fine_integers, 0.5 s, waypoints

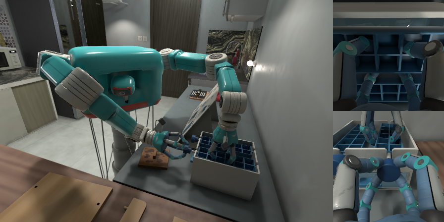R 479 72 108, 81 58 -10, 36 -61 -70, 27, tips 0 -19 121, 19 0 121, 0 22 122, -21 0 122. L 577 160 102, 0 0 -100, -17 -99 0, 41, tips 0 29 122, 30 0 122, 0 -26 121, -26 0 122. Base. Camera 856 -293 504, -74 53 -42, 57 82 4
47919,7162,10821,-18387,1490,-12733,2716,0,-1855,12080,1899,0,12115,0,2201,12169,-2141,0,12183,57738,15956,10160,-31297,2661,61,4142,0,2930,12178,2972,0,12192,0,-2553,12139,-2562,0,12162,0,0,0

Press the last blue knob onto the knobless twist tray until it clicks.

49577,8310,10814,-18387,1493,-12727,1212,0,-548,11379,-107,200,11104,-300,-399,10669,458,200,10680,57319,15675,9900,-31265,2666,105,2630,0,425,10982,-626,200,10092,100,448,10339,540,200,10261,4,0,2
